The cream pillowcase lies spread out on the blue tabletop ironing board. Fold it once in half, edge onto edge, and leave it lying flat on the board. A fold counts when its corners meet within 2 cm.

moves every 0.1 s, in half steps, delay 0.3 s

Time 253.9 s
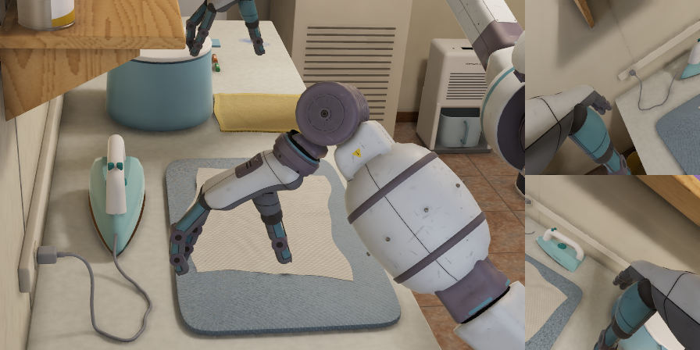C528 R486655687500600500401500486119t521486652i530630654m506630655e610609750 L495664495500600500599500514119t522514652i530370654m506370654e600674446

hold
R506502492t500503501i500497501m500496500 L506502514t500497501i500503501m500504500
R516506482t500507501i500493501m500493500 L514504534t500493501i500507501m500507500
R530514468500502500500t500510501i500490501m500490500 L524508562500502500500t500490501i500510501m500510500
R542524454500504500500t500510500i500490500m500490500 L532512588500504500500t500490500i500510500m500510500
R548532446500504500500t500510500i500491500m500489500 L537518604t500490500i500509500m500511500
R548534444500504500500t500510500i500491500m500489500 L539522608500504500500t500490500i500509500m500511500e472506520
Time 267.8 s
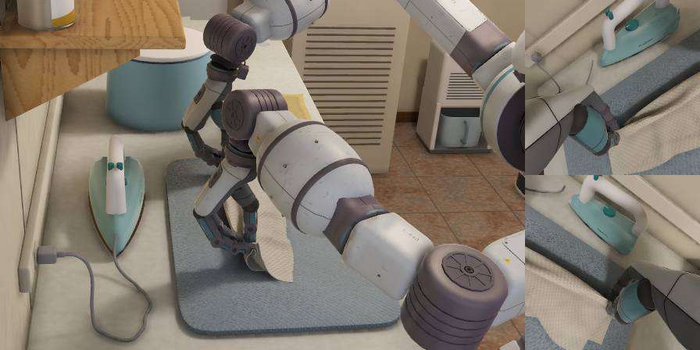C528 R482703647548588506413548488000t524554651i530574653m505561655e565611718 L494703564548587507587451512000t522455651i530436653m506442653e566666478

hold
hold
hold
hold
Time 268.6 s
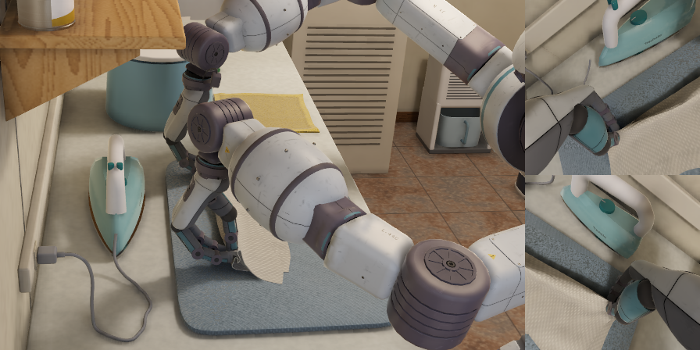C528 R479705647552585507415552488000t524554651i530574653m505561655e560616715 L491705563552585507585448511000t522455651i530436653m506442653e564667481

Rt497477502i500510502m500521500 Lt499514502i500482502m500475502
Rt498479502i500509502m500516500 Lt499514502i500483501m500480501
Ri500505501m500511500 Lm500486501
Li500496500
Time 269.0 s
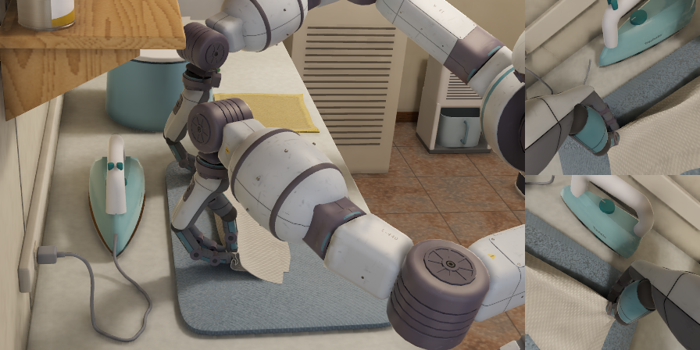C528 R479705647552585507415552488016t522542652i530581654m506575655e560616715 L491705563552585507585448512014t522461652i530424654m506429654e564667481

hold
hold
hold
hold
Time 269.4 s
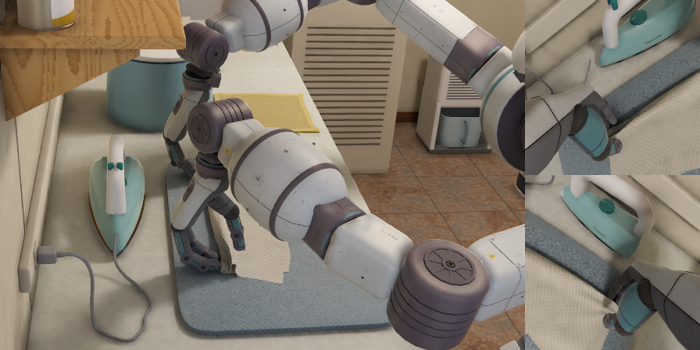C528 R479705647552585507415552488035t521531653i530586655m505585655e560616715 L491705563552585507585448512034t521469653i530415654m506415655e564667481

R496496500500500502500 L496494500500500502500
R492488498498500506500 L492486500500500506500
R490478498498500514500 L490474500498502514500
R494468498498500520500 L494462504498504520500
R504454498498500526500 L506446514498504526500
R514442496496500530500 L520440524498504530500
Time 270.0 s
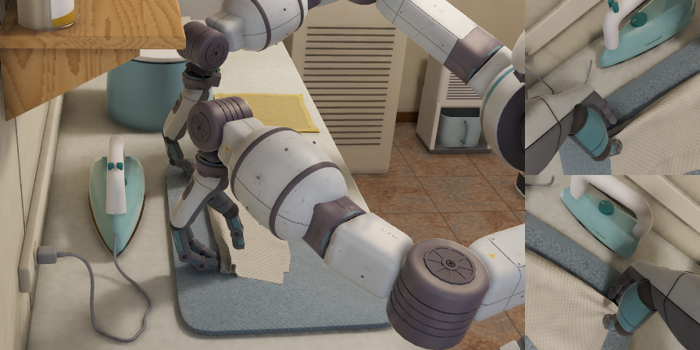C528 R477703646548588506413548488035t521531653i530586655m505586655e562615716 L489703563548588507587452511034t521469653i530415654m506415655e564666480

R530444494494500534500 L536448534498506534500e520476474
R544454492494500534500 L546462542498506534500e520482474
R556472490496500534500 L554480548498506534500e516490480
R562490488496500534500 L556494552498506534500e512500484
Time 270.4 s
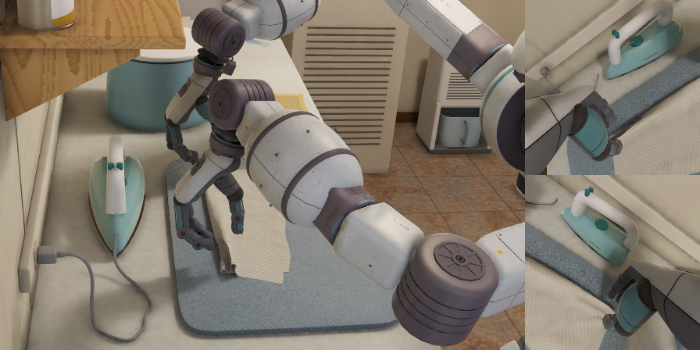C528 R479693645529596504405529487035t521531653i530586655m505586655e571610723 L491692567529596504595471509034t521469653i530415654m506415655e567661477

R562512488496500532500 L554510550498506534500e510506486
R560526490496500532500 L552524548498506532500e506514490
R550538492496500532500 L548536546498506532500e502518496
R544548492494498532500 L544548540498506532500
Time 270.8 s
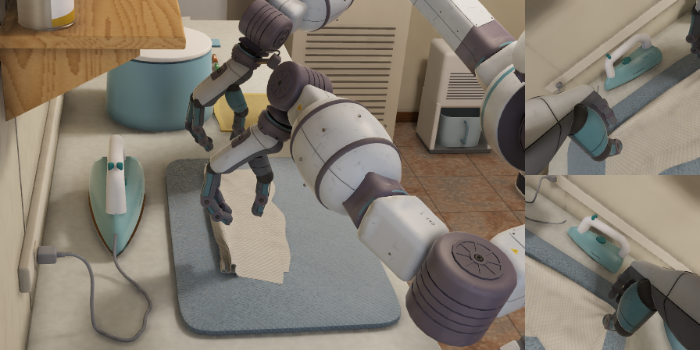C528 R488690643508600501401508487035t521531653i530586655m505586655e584608734 L500690576508600502600492506034t521469653i530415654m506415655e570660473

R532550494494498530500 L534552530500506530500
R520548496496500526500 L524550520500504526500
R510540498498500522500 L514544512500504520500
R506532498498500516500 L508536506498504516500
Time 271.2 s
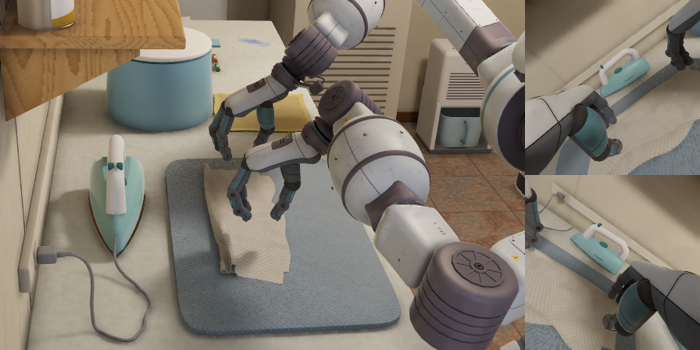C528 R497698642485599498402485486035t521531653i530586655m505586655e589616743 L509698584484599500599516501034t521469653i530415654m506415655e570666472

R502524500 L504528502e504514494
R502518500 L502520500
R500512500500500502500 L500510500
R498506502
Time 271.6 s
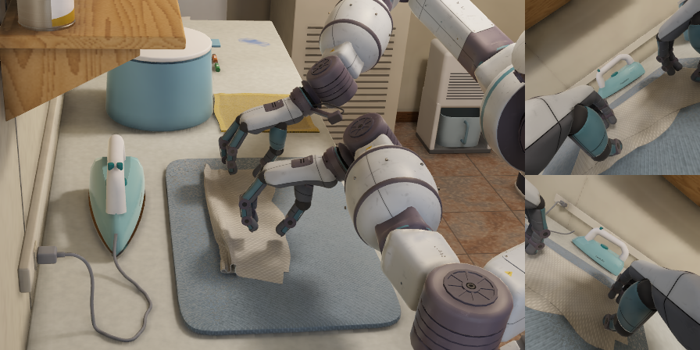C528 R499705641471596496405471487035t521531653i530586655m505586655e588623746 L511706587471596500596529499034t521469653i530415654m506415655e571671471

R490504504500500500500
R484504508t500498501 Lt500502501
R480504510 Lt500503501
R480504512
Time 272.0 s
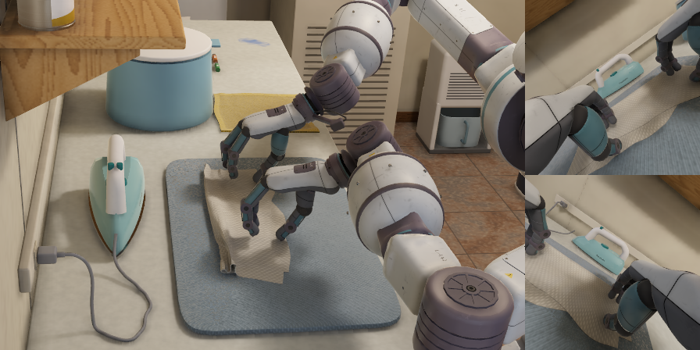C528 R499706641470595496405470487034t521532653i530586655m505586655e587624746 L511707587471596500596529499033t521468653i530415654m506415655e571672471

R480506512
R480506512 Lt501504500
R480506510
R478506510
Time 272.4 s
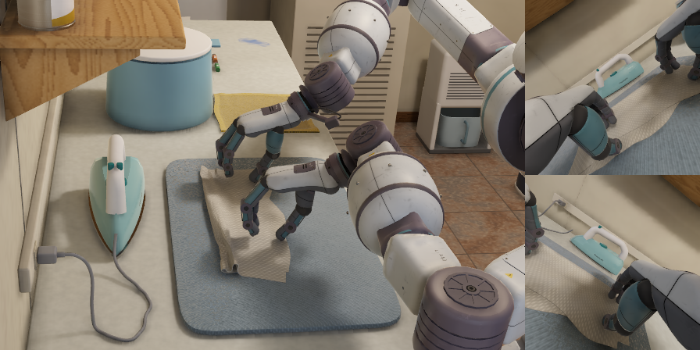C528 R496706643471596496405471487035t522530653i530586655m505586655e588624746 L511707587471596500596529499033t521468653i530415654m506415655e571671471

R478506512t498500500
R480506512 Lt501504501
R486506508t497500500
Lt500505501
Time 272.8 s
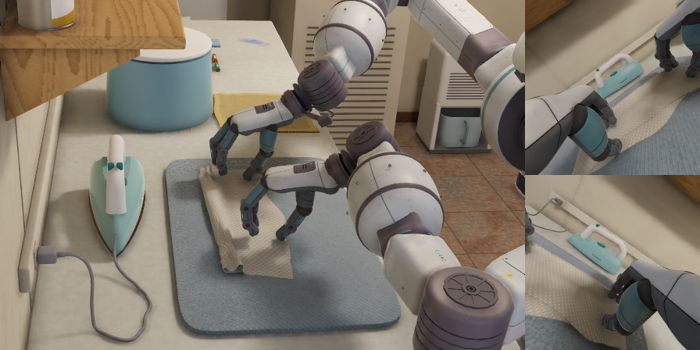C528 R492706645471596496405471487036t523530654i530586655m505586655e587624746 L511707587471596500596529499033t521469653i530415654m506415655e571672471

hold
hold
Rt497499500
hold
